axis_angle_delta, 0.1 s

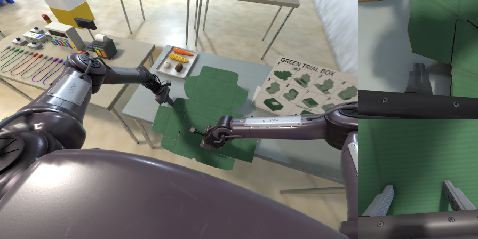R 433 -20 818, 38 14 -91, 92 0 39, 85. L 584 224 822, 4 -59 -81, -99 -12 4, 0. Base. Camera 118 23 1507, 47 16 -87, 32 -95 0

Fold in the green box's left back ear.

right position: -0.1 -0.2 -0.5; rotation: 0.03 -1.00 0.00 3.6; gripper: 8.5
left position: 0.2 -1.9 0.0; rotation: 0.36 0.73 0.58 0.1; gripper: 0.0
base: 0.0 0.0 0.0
